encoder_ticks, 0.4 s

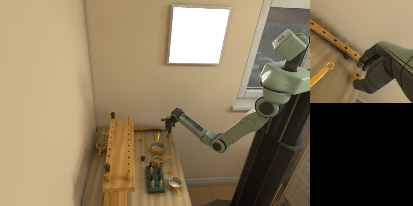R joints 66 22 85 -25 -80 43, 270 -600 74, 1 0 -100, -36 -93 0, 36, tips 19 28 149, 31 84 150, 8 84 150, -14 49 79. Torso joints 667. Base. Camera 1056 593 1147, -41 -76 -51, -89 45 5
2798,2299,3017,1760,1135,2542,36,19,28,149,31,84,150,8,84,150,-14,49,79,667,0,0,2048

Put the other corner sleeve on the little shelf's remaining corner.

2796,2295,2992,1754,1159,2561,33,19,31,149,31,82,150,8,82,150,-14,49,79,667,0,0,2048
